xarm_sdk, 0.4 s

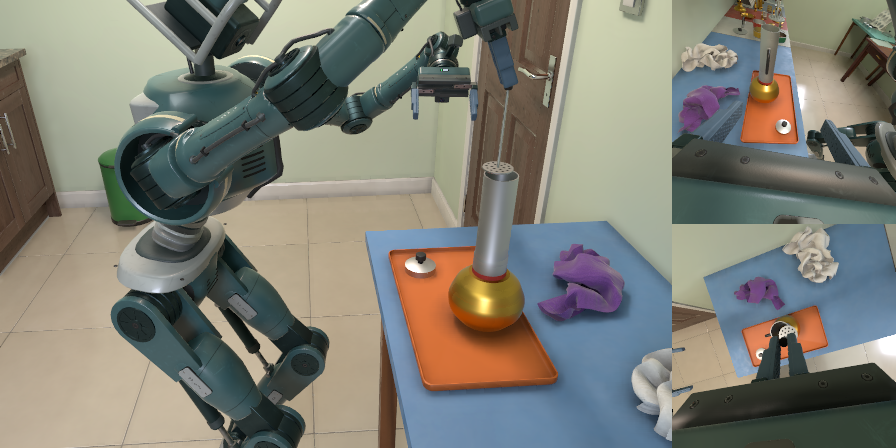R 559 -121 460, 38 6 -92, 17 -99 0, 12. L 468 202 300, 9 -89 -45, -99 -11 1, 110. Base. Camera 483 -1000 672, -18 86 -47, 98 20 -2
right.set_servo_cartesian([558.5, -121.2, 459.5, -179.9, -22.5, 9.5])
right.set_gripper_position(90)
left.set_servo_cartesian([468.2, 201.7, 300.1, 179.2, -62.9, -83.2])
left.set_gripper_position(850)
base.move(0.0, 0.0, 0.0)

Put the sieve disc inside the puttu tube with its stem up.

right.set_servo_cartesian([561.7, -98.5, 455.3, -179.8, -22.5, 9.7])
right.set_gripper_position(2)
left.set_servo_cartesian([468.1, 201.5, 300.3, 179.2, -62.9, -83.2])
